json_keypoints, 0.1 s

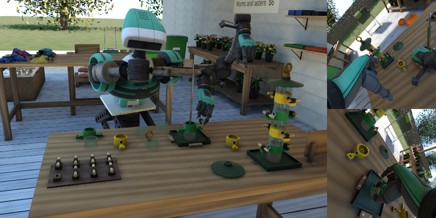R 532 107 93, -8 -28 -96, 95 -30 0, 39, tips 15 9 124, 15 82 125, 6 44 64, -10 42 57, -22 41 52. L 557 300 341, 0 0 -100, -88 48 -1, 72, tips 15 12 123, 15 -106 124, 6 -43 74, -10 -40 66, -21 -39 60. Base. Camera 1486 -735 546, -79 52 -31, 54 84 3
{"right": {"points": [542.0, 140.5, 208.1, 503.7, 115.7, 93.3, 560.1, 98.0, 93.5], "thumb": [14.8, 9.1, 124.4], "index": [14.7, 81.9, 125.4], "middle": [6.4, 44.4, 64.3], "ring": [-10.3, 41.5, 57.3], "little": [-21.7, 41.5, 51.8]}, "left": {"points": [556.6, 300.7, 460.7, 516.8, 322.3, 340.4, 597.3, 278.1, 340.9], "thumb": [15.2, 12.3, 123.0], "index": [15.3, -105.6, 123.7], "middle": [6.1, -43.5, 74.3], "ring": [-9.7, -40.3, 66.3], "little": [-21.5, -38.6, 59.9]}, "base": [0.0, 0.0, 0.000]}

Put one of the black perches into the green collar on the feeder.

{"right": {"points": [543.2, 139.0, 205.9, 512.3, 111.8, 91.1, 553.9, 98.7, 91.2], "thumb": [15.2, 16.3, 124.3], "index": [15.3, 75.2, 125.1], "middle": [6.4, 44.5, 64.3], "ring": [-10.5, 41.7, 57.2], "little": [-21.3, 41.5, 51.6]}, "left": {"points": [556.5, 301.2, 460.1, 516.7, 322.7, 339.9, 596.9, 278.6, 340.4], "thumb": [15.1, 12.0, 123.1], "index": [15.6, -105.7, 124.2], "middle": [6.2, -43.4, 74.2], "ring": [-9.7, -40.4, 66.1], "little": [-21.3, -38.6, 59.8]}, "base": [-0.1, 0.1, 0.000]}
